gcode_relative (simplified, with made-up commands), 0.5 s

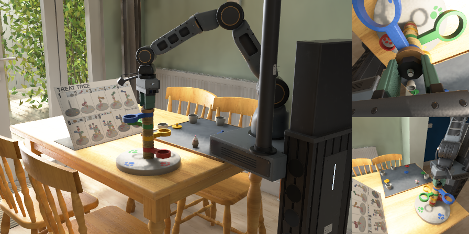R 381 343 248, 0 0 -100, 99 -14 0, 35. Base. Camera -903 1136 592, 78 -57 -25, -59 -81 0

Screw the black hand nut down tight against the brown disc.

G91 G1 X0.8 Y-0.1 Z-0.2 A0.2 B0.0 C-12.1 S49.3
